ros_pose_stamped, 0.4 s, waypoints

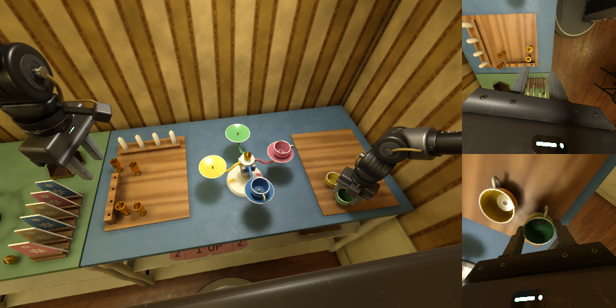R 394 -474 815, 0 0 -100, -76 -65 0, 58. L 412 233 1162, 0 0 -100, -97 24 0, 38. Base. Camera 124 -12 1530, 59 -9 -80, -16 -99 0
right_pose: {position: {x: 0.3938, y: -0.4737, z: 0.8149}, orientation: {x: -0.910, y: 0.416, z: 0.000, w: 0.001}}
right_gripper: {position: 0.0578}
left_pose: {position: {x: 0.4118, y: 0.2334, z: 1.1625}, orientation: {x: 0.617, y: -0.787, z: -0.001, w: 0.000}}
left_gripper: {position: 0.0382}
base: {forward: 0.0000, left: 0.0000, turn_left: 0.000}

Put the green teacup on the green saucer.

right_pose: {position: {x: 0.4031, y: -0.4611, z: 0.9536}, orientation: {x: -0.967, y: 0.254, z: 0.001, w: 0.000}}
right_gripper: {position: 0.0481}
left_pose: {position: {x: 0.4111, y: 0.2337, z: 1.1627}, orientation: {x: 0.617, y: -0.787, z: 0.000, w: 0.000}}
